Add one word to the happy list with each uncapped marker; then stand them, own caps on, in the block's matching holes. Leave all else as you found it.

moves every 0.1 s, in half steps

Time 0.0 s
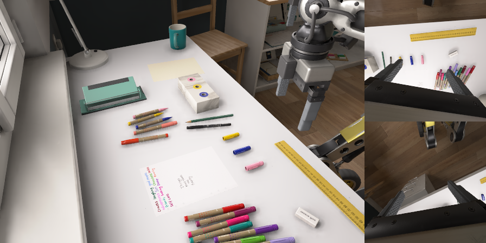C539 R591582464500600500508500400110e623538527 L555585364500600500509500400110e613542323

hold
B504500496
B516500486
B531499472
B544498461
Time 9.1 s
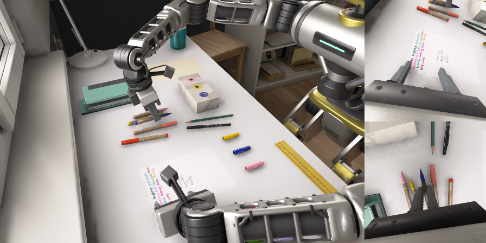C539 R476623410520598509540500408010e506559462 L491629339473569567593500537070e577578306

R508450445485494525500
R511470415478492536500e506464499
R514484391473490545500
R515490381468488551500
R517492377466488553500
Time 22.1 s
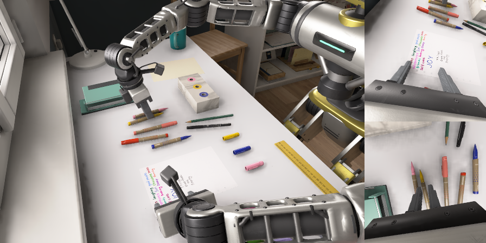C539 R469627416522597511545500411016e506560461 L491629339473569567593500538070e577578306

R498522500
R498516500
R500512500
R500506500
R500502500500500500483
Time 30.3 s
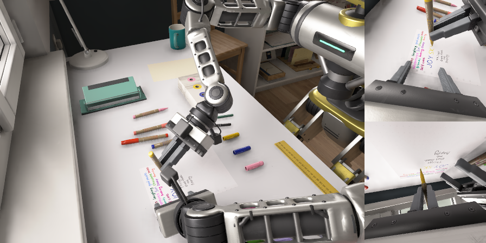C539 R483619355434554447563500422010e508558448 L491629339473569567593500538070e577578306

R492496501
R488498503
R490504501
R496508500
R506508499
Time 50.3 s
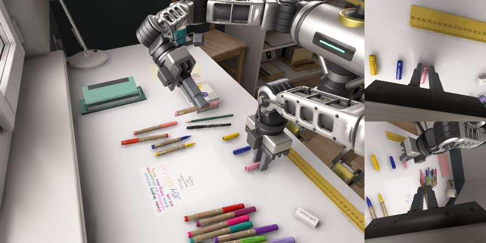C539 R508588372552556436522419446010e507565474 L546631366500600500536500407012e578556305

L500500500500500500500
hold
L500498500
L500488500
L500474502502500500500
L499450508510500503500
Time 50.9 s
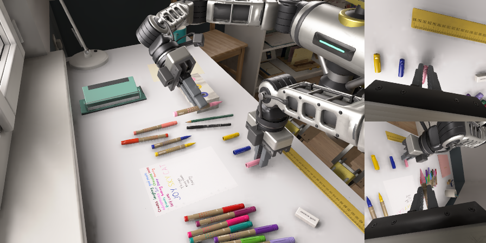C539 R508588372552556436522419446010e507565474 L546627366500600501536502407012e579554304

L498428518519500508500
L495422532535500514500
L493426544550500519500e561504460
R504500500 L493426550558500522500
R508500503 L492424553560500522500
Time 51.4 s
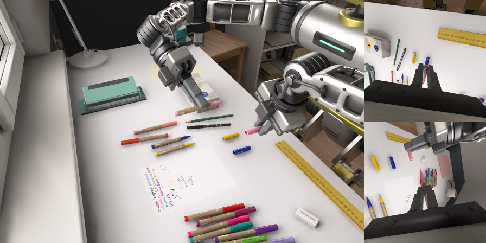C539 R509588372552556436522419446010e507564474 L545606377483590541533544416012e593554296

R513500507 L490424553560500522500
R521500508 L489424547558500522500
R527500509 L484436535550502519500
R525500511 L480452522537502514500
R517500508 L481472510521500508500
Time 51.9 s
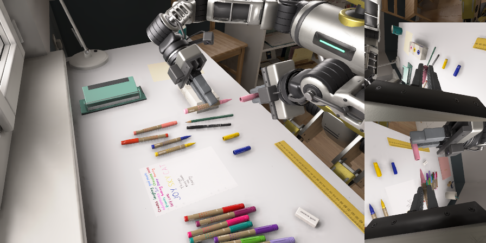C539 R515588375552556436522419446010e508565478 L540589386471560575522580444012e602563290

L486490503
R502500500
L498502500500500500500
hold
hold
R502500502 L498500500
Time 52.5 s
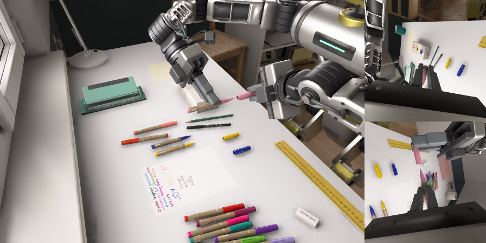C539 R515588375552556436522419446010e508565479 L539588386470558576521581446012e602564290

R506500503 L496500500
R510500503 L492500497
R512500503 L488500495
R512500505 L486500495
R514500505 L486500495
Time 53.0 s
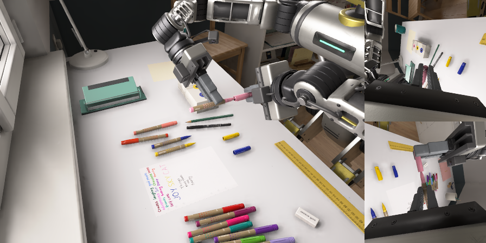C539 R518588376552556436522419446010e508565481 L537588385470558576521581446012e601565291

R514500505 L486498495
R514500505 L486498495500498500500
R512500505500498498500 L486500495e498494500
R514500505 L486500495500496502500
R515500506502496498500 L486500495
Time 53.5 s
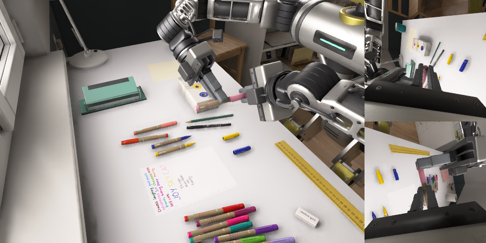C539 R520588377552556435521418446010e509564483 L534588384470558576521581446012e600564291

R521500508502492496500 L481502492498494504500
R525500507503492494500 L475500487498492504500
R529500507503490492500 L473500485
L473498485500490504500
L475500485
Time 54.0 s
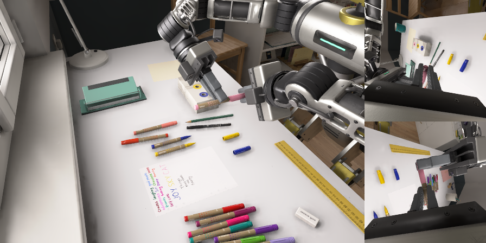C539 R520588378551556435521419446010e509564483 L533588385470558576521581446012e599564291

R524500505503492494500 L483500488500492504500
R516500502500494496500 L491498491500496502500
R508500499500496498500 L497498494500498500500
R500500496500498498500 L500500496
R498500498 L502500498500500500500
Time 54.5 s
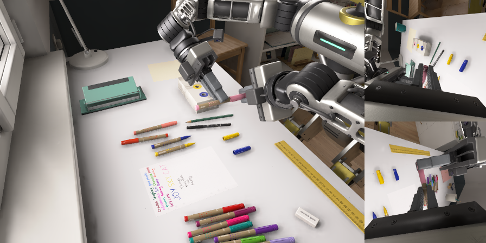C539 R521588377552556436521419446010e509564482 L534588384470558576522581446012e600565291

R498500500500500500500 L504500500
R496500500
hold
hold
R500500500500500500500
hold
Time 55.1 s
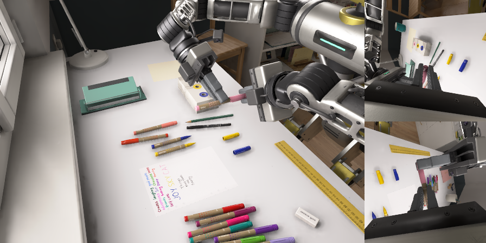C539 R521588377552556436521419446010e509564482 L534588384470558576522581446012e600565291

hold
hold
R500500500
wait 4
R500500500500500500513
hold
hold
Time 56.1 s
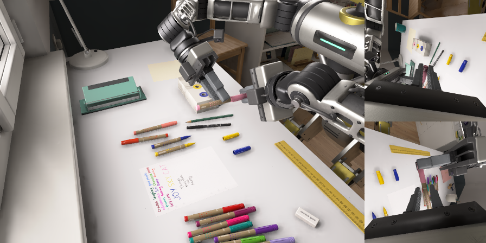C539 R521588377552556436522419446023e509564482 L534588385470558576522581446012e600565291

hold
R496496504
R487490513
R475482532502502502500
R466478555505502507500
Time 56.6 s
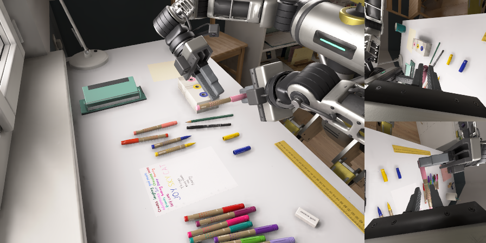C539 R517585382551558436522420445023e509564484 L534588384471558576522581446012e600565291

R464484577513504511500 L499500506502498498500
R464500595520506518500 L494500515505498494500
R465512607524506525500e533476566 L488498535512496483500
R464514615527508527500e541478571 L477496562521490470500
R463512619527508527500e543486567 L469494585530486459500
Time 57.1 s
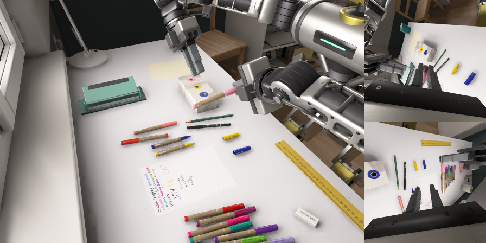C539 R507586410533578447533438429023e517558501 L530588395476553581538582458012e592565294

R461514621527508527500e542496559 L464492597535484453500
R461514621529506527500e543496553 L461492600535484451500
R461512621529506527500 L461492600537484452500
R461510621529508527500 L461490600537484452500
R461510621529508527500 L459488600537484450500
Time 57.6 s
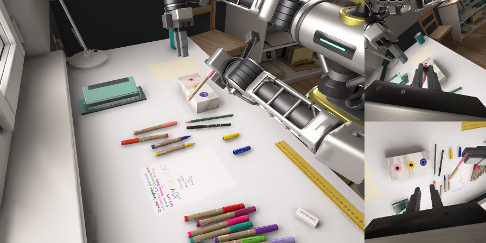C539 R496589443508595469539468414023e529559516 L520585422483533593577563492012e572571310

R461510621527508527500 L457490600537484450500
R459508620527508527500 L457490600537482452500e452534577
R464506609526506525500 L457490600535482451500e457532582
R470506591522506520500 L456492598535484451500e465538587
R479504564517504514500 L459496588535484455500
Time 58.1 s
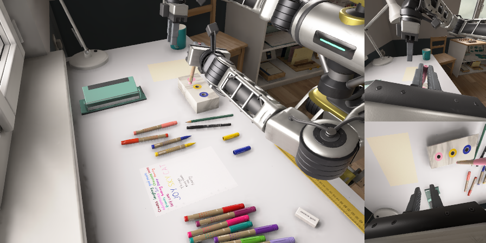C539 R487591472485598490537497407023e541563526 L508583450479508597596519519012e559581332

R488502533509502507500 L466504573528486463500
R495500510504500504500 L477512548519490474500
R498500502 L486512523509494487500
L493508507504498496500
hold
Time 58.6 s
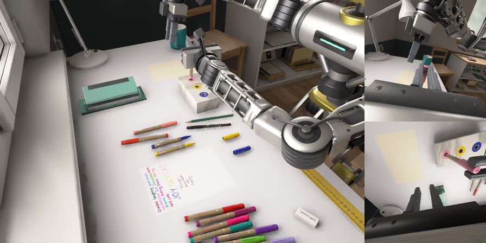C539 R486591474482598493537500407023e543563527 L504585459474500597597500526012e557590345

L500500500500500500500
hold
hold
L500502500
L500504500
L498508500500500498500
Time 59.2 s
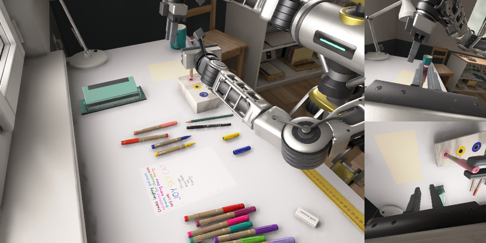C539 R486591474482598493537500407023e543563527 L504586459474500596596500526012e557590345

L498508500
L500508500
L502510500
L500510500
L500510500
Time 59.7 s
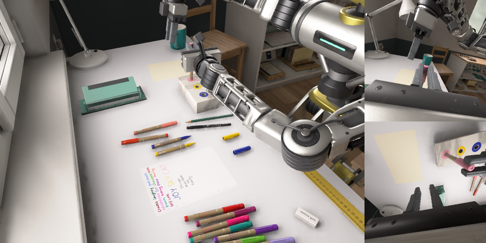C539 R486591474482598493537500407023e543563527 L504588459474500596596499526012e558592345

L500508500
hold
hold
hold
L500506500
L500512500
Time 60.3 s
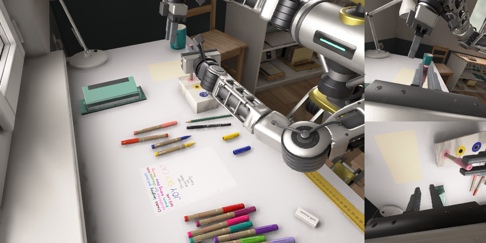C539 R486591474482598493537500407023e543563527 L504590459474500596596499526012e558594346

L500522500
L500530500
L500528500
L500518500500500500516
hold
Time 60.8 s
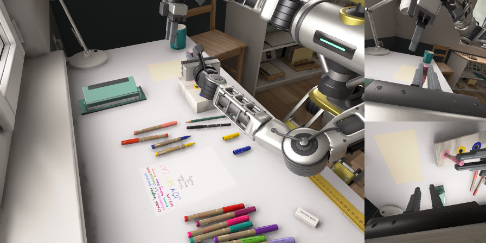C539 R486591474482598493537500407023e543563527 L504596459474500596596499526012e560599347

hold
L500500500
hold
hold
hold
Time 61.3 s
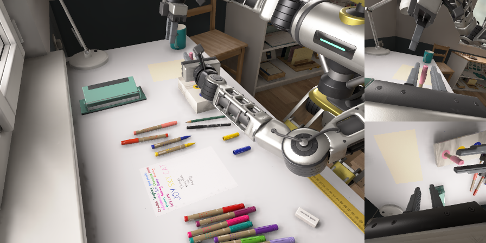C539 R486591474482598493537500407023e543563527 L504596459474500596596499526028e560599347

hold
hold
hold
hold
hold
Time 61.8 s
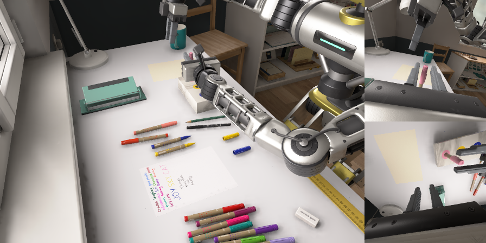C539 R486591474482598493537500407023e543563527 L504596459474500596596499526028e560599347

L503500490
L506500477
R496500498 L513502455496504502500
R489500493 L521506438491508505500
R472502479500500498500 L529514435479516512500
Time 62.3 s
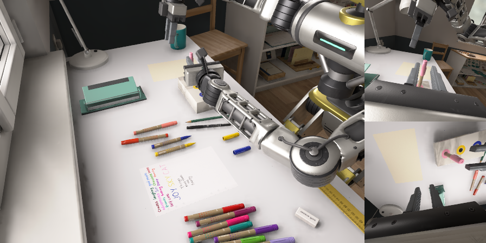C539 R486591474482598493537500407023e542563526 L506596452475502597597501525028e562598338

R460508460502500496500 L534522441466526517500e496440445
R458516425503500492500 L536528445456534521500
R465522394503500488500e421470427 L536532443451536525500
R483528378505500486500 L536534441451538525500
R501530375507500487497 L536532441449538525500
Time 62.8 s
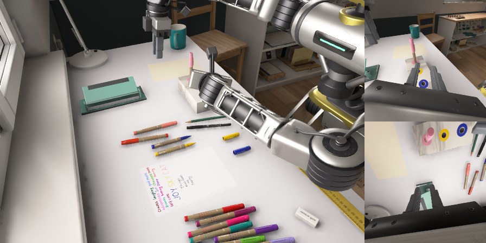C539 R476596452491600496537500407023e524557510 L516604434501539592596525489028e561580327

R519534377506500485500 L535532439449538525500
R528532382506500485500 L535532437449538525500
R530532385506500485500e475500449 L533530437449538525500e498430500
R530532385506500485500e463500398 L531528435451538525500e498430504
R530530383508500483500 L531528435451538525500
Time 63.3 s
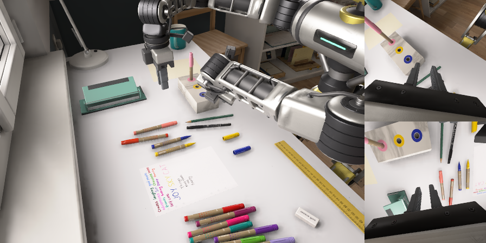C539 R483605419506600502537500407020e510556483 L526613417514579560577529443028e560562326

R531532381506500483500 L529530433449536525500
R532534385504500484500 L529526435449536525500
R532542387505500486500 L527524436451538525500
R526550402505500488500 L522520440455534523500
R520552424503500490500 L520518446460530520500e506450519
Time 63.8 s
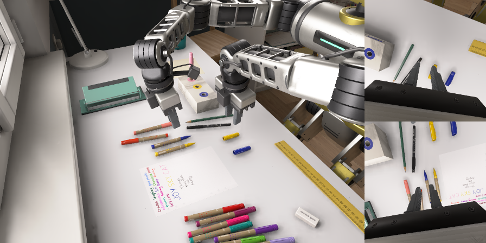C539 R491616389520597509536501407020e507562451 L533620399506599515546510412028e561547329

R511536457 L514512463472520513500
R504516482498500498500 L508506483485510506500
L503502494494504503500
R498502500500500500500
R498500500
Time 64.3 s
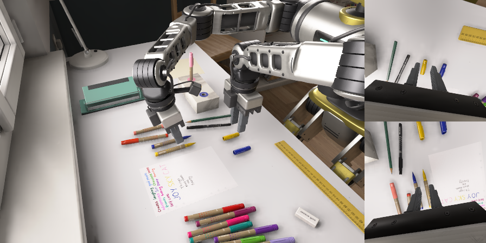C539 R493621383523597509536500407020e508565444 L535621393499600500537500407028e562542331

R500500500
R500502500 L500502500
R500510500 L500512500
R500522500 L500524500
R500532498 L500534502
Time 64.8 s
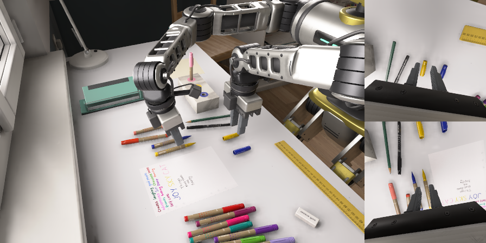C539 R493623382523597509536500407020e508566444 L535624393500600500537500407028e561543331

R500536498 L500536502
R500532498 L500530500
R500522500 L500520500
R502512500 L500510500
R500504500500500500479 L500504500500500500472
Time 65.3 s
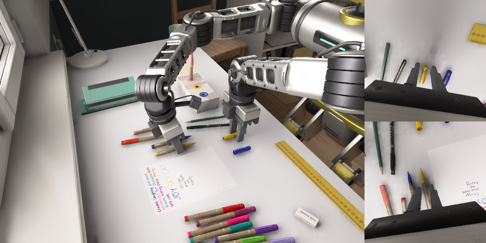C539 R493630382523597509536500407020e508569443 L535631394500600500537500407028e560547332

hold
R500500500
hold
R500498500 L500498500
R500488500 L500490500
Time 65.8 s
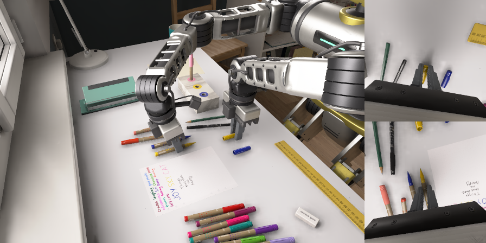C539 R493630382523597509536500407010e508569443 L535630394500600500537500407012e560547332

R502474500498500500500 L500474500502500500500
R508448497490500497500 L504448498510500503500
R515428492481500492500 L506428497519500508500e535470451
R526422487465500486500 L511422493535500514500e557478419
R536426482450500481500 L513424489548500517500e575502395
